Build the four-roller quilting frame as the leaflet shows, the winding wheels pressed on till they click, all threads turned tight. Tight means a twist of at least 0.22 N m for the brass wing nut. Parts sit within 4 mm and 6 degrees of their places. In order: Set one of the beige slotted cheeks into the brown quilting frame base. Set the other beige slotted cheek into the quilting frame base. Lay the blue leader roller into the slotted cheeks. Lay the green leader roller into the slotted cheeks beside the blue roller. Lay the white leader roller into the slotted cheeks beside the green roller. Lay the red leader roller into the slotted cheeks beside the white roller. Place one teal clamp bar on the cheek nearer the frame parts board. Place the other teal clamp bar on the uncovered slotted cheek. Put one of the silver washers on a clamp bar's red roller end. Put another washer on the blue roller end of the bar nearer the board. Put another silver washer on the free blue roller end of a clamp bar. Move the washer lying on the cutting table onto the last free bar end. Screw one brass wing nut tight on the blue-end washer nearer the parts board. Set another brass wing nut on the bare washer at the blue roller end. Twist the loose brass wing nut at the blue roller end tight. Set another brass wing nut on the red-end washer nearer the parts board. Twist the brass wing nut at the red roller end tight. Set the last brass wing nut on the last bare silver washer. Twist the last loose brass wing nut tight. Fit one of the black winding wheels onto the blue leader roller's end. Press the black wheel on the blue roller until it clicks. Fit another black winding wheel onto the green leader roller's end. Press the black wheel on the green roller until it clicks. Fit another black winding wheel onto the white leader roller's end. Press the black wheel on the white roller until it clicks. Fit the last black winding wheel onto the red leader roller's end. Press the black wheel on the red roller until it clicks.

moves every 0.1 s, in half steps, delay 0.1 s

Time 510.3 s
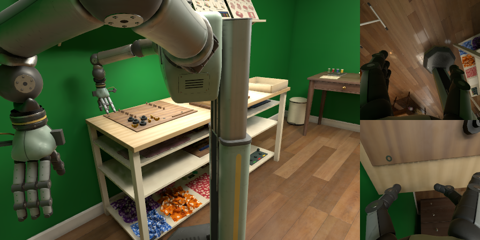C520 R375607602500600499567499426067t500450645i523602629m500535636r477602629e445515593 L425576357500600500485500599126t500576645i523426647m500426647r477426647e486485321

R501502523502488500500t500509492m500490496
R501500523502488500500t500509489m500490499
R501500523502488500500t500510487m500495499
R501500523500488500500t500510490m500496500
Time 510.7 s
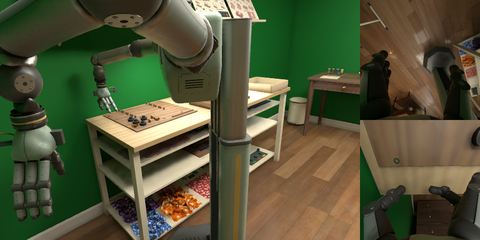C520 R375607608500600499573499432044t500462637i523602629m500523631r477602629e443515592 L425576357500600500485500599126t500576645i523426647m500426647r477426647e486485321

R501500523500488502500t500509494
R501500523502490502500t500507498
R503502525502488500500t500506500
R501502523500488500500t500504501
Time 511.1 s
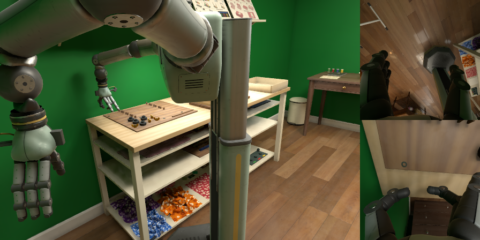C520 R375608613500600499579500438032t500472628i523602629m500521631r477602629e442515591 L425576357500600500485500599126t500576645i523426647m500426647r477426647e486485321

R500502520500488500500t500504500m500496498r500499501
R501502523502488500500t500500501m500500499r500501500
R502500521502490500500t500503500m500501500
R503500523502490500500t500502499i500499501m500497499r500499501
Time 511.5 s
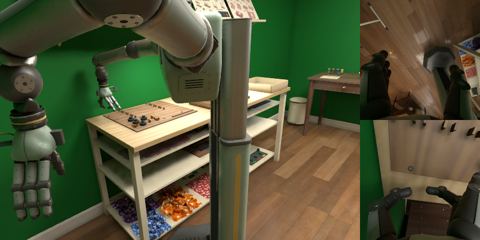C520 R374609618500600499584500446027t500475629i523602629m500519630r477603629e438516588 L425576357500600500485500599126t500576645i523426647m500426647r477426647e486485321

R503502523500488500500t500501500i500500499m500501501r500499501
R504504519500488500500t500501500
R501506515502490500500e471510473
R502510511502494500500i500504496e478510479
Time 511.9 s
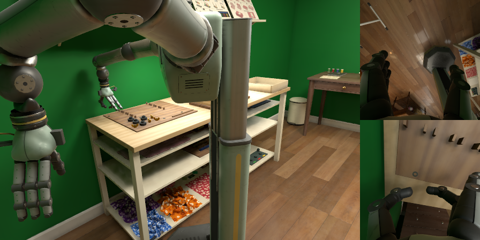C520 R374610623500600499588499453026t500476629i523600632m500520630r477602629e432518583 L425576357500600500485500599126t500576645i523426647m500426647r477426647e486485321

R501514506i500504496e484512480
R503518503i500504496e487516485
R504518499i500504496e489518485
R504514499i500504496e491516486
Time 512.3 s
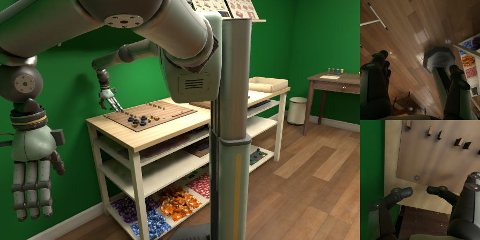C520 R374614625500600500589500455026t500477629i523599632m500521631r477602629e429520579 L425576357500600500485500599126t500576645i523426647m500426647r477426647e486486321

R503510497i500504496e492512488
R503508497e494510490
R505508497e495510493
hold
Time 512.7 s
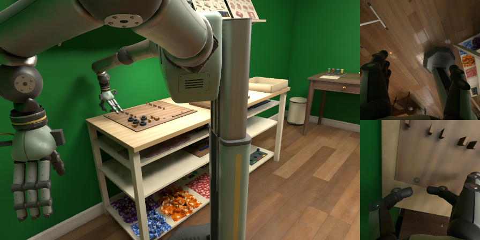C520 R374617625500600500589500455026t500477629i523599633m500521631r477602629e428523577 L425576357500600500485500599126t500576645i523426647m500426647r477426647e486485321

Ri500504496
hold
hold
Ri500504496
hold
hold
Ri500504496
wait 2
R503500497
R500502498i500504496
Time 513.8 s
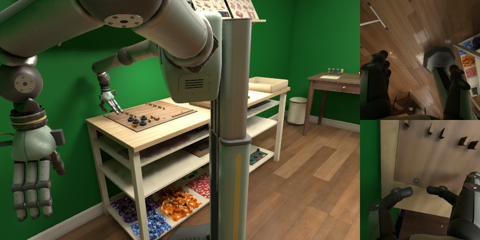C520 R374617625500600500589500455026t500477629i523598633m500521631r477602629e428523577 L425576357500600500485500599126t500576645i523426647m500426647r477426647e486486321

R498502502e486516479
R496502501500498502500e489512485
R498504500i500506494e497506495
R500506498e498504498
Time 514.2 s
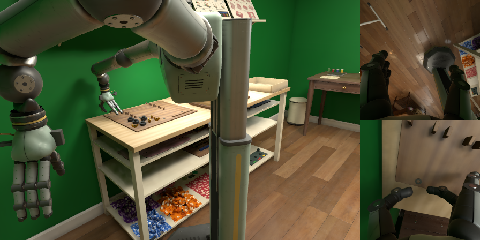C520 R372618625499600500589500455026t500477629i523598633m500521631r477602629e426525575 L425576357500600500485500599126t500576645i523426647m500426647r477426647e486486321

R502508498e499508496
R502508498i500504496e499508496
R502508498
R505508497
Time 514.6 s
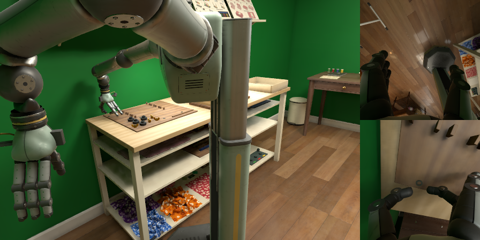C520 R372620625499600500589500455026t500477629i523599632m500521631r477602629e426526574 L425576357500600500485500599126t500576645i523426647m500426647r477426647e486486321

R504508499
R504506499
R503506497i500504496
R503508497
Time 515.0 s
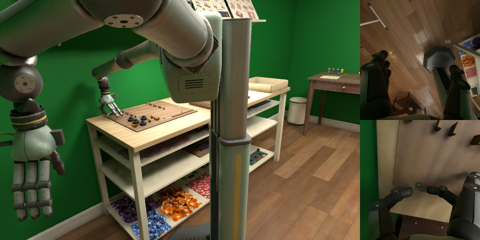C520 R372623625499600500589500455026t500477629i523598633m500521631r477602629e426528574 L425576357500600500485500599126t500576645i523426647m500426647r477426647e486486321

R502508498498500500500
R504508499
R505508497i500502498
R503508497i500503498
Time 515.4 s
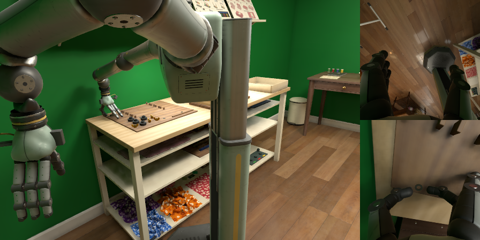C520 R372625625500600499589500455026t500477629i523599632m500521631r477602629e426530573 L425576357500600500485500599126t500576645i523426647m500426647r477426647e486486321

R502496498i500503497
Ri500503497
Ri500504496
Ri500502498
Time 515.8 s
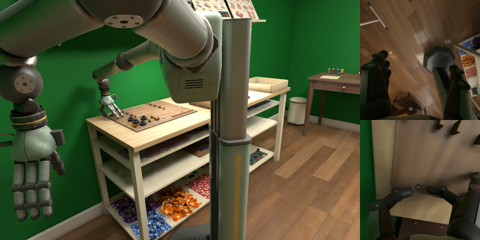C520 R372625625500600499589499455026t500477629i523601630m500521631r477602629e426530573 L425576357500600500485500599126t500576645i523426647m500426647r477426647e486486321

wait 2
R503498497
R503500497
Rt500504500m500497500
Rt500505500m500495500
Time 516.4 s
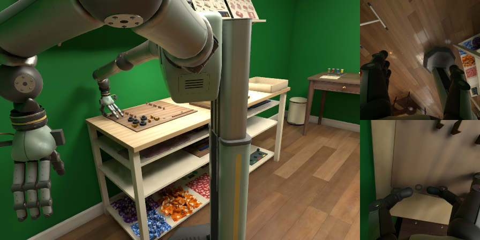C520 R372625625500600499589500455026t500477629i523603629m500521630r477602629e426530573 L425576357500600500485500599126t500576645i523426647m500426647r477426647e486486321

hold
Rt500504500m500495500
R504500499m500495500
Rt500503500
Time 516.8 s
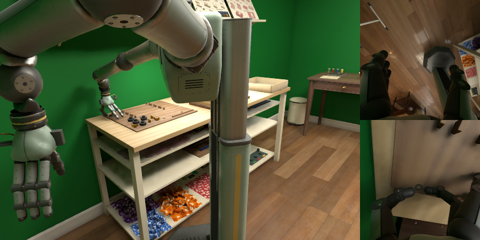C520 R372625625500600499589500455016t500482629i523603629m500515630r477602629e426530573 L425576357500600500485500599126t500576645i523426647m500426647r477426647e486486321

Rt500503500m500496500
Rt500503500m500496500
Rt500504500m500496500
R505498497t500499500m500499500
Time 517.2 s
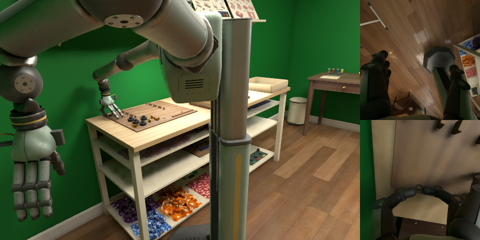C520 R372625625500600499589500455010t500484629i523603629m500512630r477602629e426530573 L425576357500600500485500599126t500576645i523426647m500426647r477426647e486486321

Rt500501499i500497503m500496498r500498502
R502500498t500502498i500494505m500495497r500494505
Rt500504498i500494505m500495497
Ri500494505r500494505
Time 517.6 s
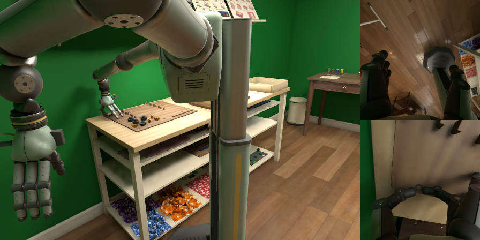C520 R372625625500600499589500455010t500484629i523600631m500511630r477600632e426530573 L425576357500600500485500599126t500576645i523426647m500426647r477426647e486486321

Ri500494505r500494505
Ri500494505r500494505
Ri500494505r500493505
R502498498
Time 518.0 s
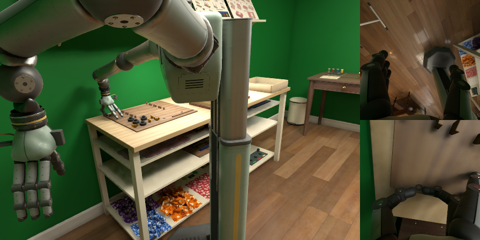C520 R372625625500600499589499455010t500484629i523598633m500511630r477597634e426530573 L425576357500600500485500599126t500576645i523426647m500426647r477426647e486486321

R500496500i500494505
R498486502i500494504r500493505
R498472500
R505460495502502502500r500494504e511460525
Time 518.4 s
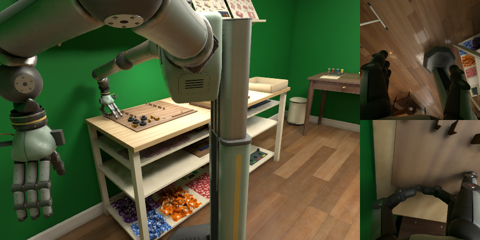C520 R372623625500600499589499455010t500484629i523592638m500511630r477592638e426529573 L425576357500600500485500599126t500576645i523426647m500426647r477426647e486486321

R514446485e537438557
R522442472500502500500e565432576
R529454459500502500500
R536470448500504500500
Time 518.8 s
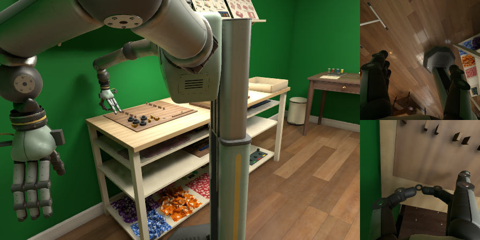C520 R375612621500600499589500454010t500484629i523586642m500511630r477587641e434517585 L425576357500600500485500599126t500576645i523426647m500426647r477426647e486486321

R538480439500504500500r500498501
R547486424500504500500
R556490412500506500500
R560490411498506500500
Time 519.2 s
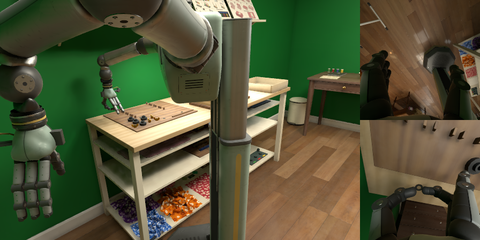C520 R384609607499600501587501451010t500484629i523586642m500511630r477586642e452512597 L424576357500600500485500599126t500576645i523426647m500426647r477426647e486486321

R560492413498506500500r500498501
R545494434
R530496455498502500500
R515498477
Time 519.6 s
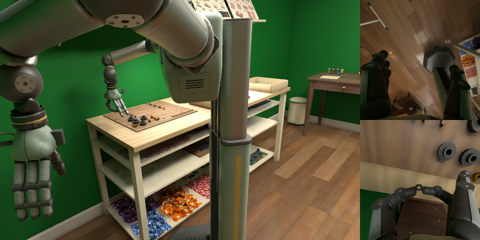C520 R395608591499600501585501448010t500484629i523586642m500511630r477584642e464510602 L425576357500600500485500599126t500576645i523426647m500426647r477426647e486486321

R506500493
hold
hold
hold
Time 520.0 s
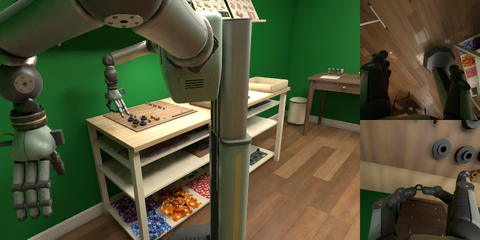C520 R396608590499600500585501447010t500484629i523586642m500511630r477584642e465510602 L425576357500600500485500599126t500576645i523426647m500426647r477426647e486486321

hold
hold
R500498500
hold
hold
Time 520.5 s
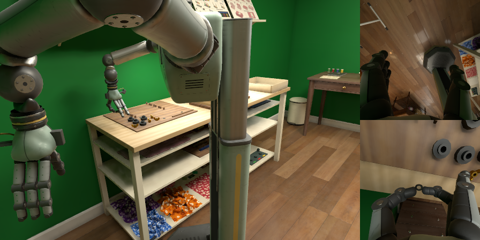C520 R396608590499600500585501447010t500484629i523586642m500511630r477584642e465510602 L425576357500600500485500599126t500576645i523426647m500426647r477426647e486486321

R502498500
hold
R502494500 L502494498
R502484498e494484499 L502484498e498484502
R502468498e494468499 L502468500e496468501
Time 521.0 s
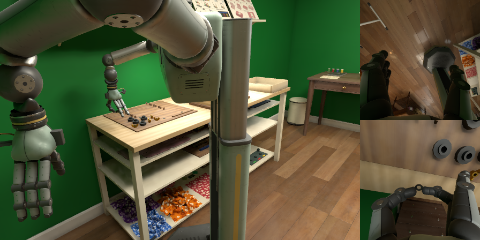C520 R396608590499600500585501447010t500484629i523586642m500511630r477584642e465510602 L425575357500600500485500599126t500576645i523426647m500426647r477426647e486485321

R502452498e496458499 L502454500e496456501
R504444501e498454500 L502444498e498452502
R502446498e496454499 L502448498e498452502
R502456498e494458499 L502456498e498456502
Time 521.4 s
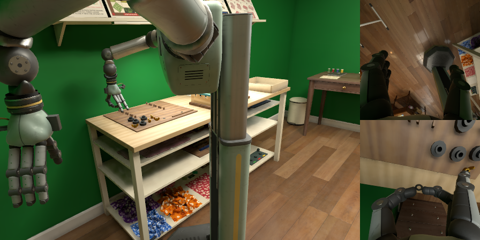C520 R396598590499600500585501447010t500484629i523586642m500511630r477584642e465502602 L425566357500600500485500599126t500576645i523426647m500426647r477426647e486477321

R500458498e494460499 L502460498e496458501
R500456498e494458499 L502458500e496456501
R504460499e494456499 L502460500e496456501
R502470500e492460498 L502470498e496460501
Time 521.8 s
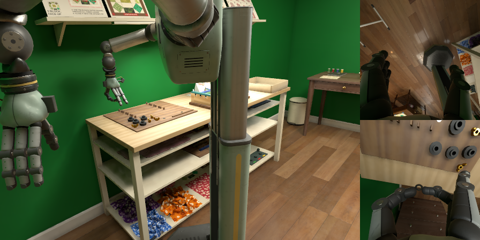C520 R396589590499600500585500447010t500484629i523586642m500511630r477584642e465493602 L425557357500600500485500599126t500576645i523426647m500426647r477426647e486468321

R502488500
hold
hold
hold
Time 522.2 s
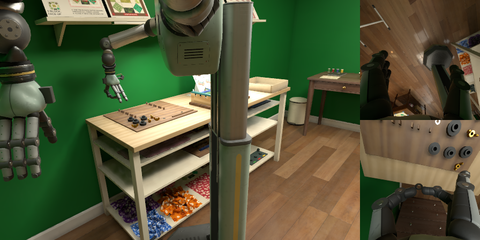C520 R396586590499600500585501448009t500484629i523586642m500511630r477584642e465488602 L425554357500600500485500599126t500576645i523426647m500426647r477426647e485463321

hold
B500500499
B498497494
B493492484
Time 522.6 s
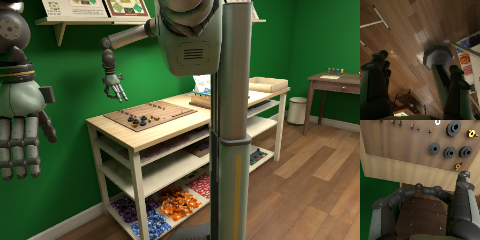C520 R396585590499600500585501447009t500484629i523586642m500511630r477584642e465488602 L424553357500600500485500599126t500576645i523426647m500426647r477426647e485463321

B489487472
B485482461
B481478452
B477475444
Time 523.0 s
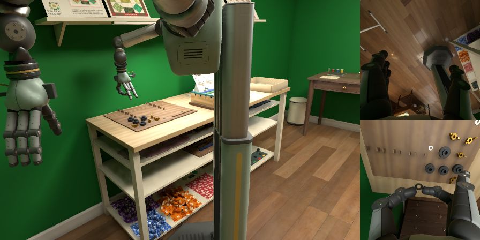C520 R413585608499600500580501439009t500484629i523586642m500511630r477584642e480488612 L419554372500600500495500600126t500576645i523426647m500426647r477426647e478463330

B474472437
B471468429
B469467425
B468467424
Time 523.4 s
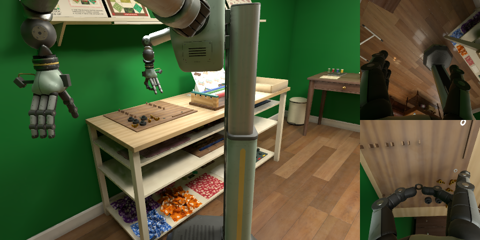C520 R454585640499600500566501425009t500484629i523586642m500511630r477584642e518488629 L413554408500600500515500599126t500576645i523426647m500426647r477426647e463463353

L504498499 B467465421
B467465420
B468467423
B470468427
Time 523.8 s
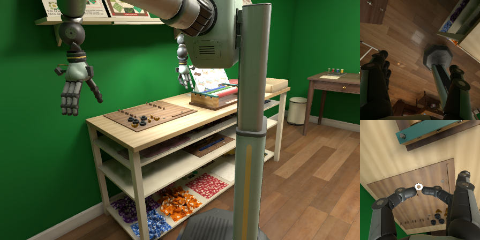C520 R510586666499600500546501411009t500484629i523586642m500511630r477584642e570488640 L416553451500600500538500593126t500576645i523426647m500426647r477426647e452463385

B473470433
B475473439
B478476446
B482479454
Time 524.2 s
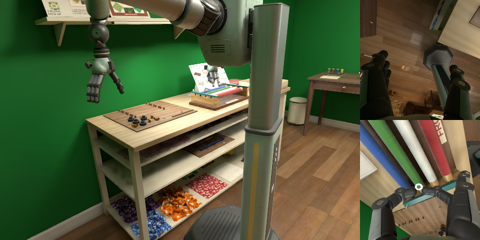C520 R561586677499600500528501404009t500484629i523586642m500511630r477584642e615488640 L426553484500600500555500583126t500576645i523426647m500426647r477426647e447463414

B487484466
B491489476
B495495488
hold
